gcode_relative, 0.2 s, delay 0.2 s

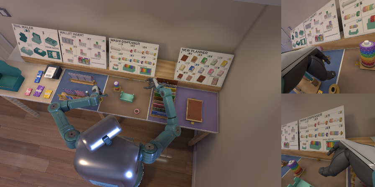R 651 -134 177, 0 82 -58, 100 -1 0, 33, tips 15 13 124, 15 80 125, 7 43 74. L 553 245 99, 34 -13 -93, -74 -65 -18, 17, tips 15 -24 124, 16 -69 125, 6 -44 74. Base. Camera -79 -223 1482, 44 8 -90, 18 -98 0

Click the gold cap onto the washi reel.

T1 G91 G1 X0.0 Y0.0 Z0.0 A0.0 B0.0 C0.0 S33.7
T2 G91 G1 X-7.5 Y1.1 Z-13.1 A-5.3 B-2.9 C5.5 S18.3
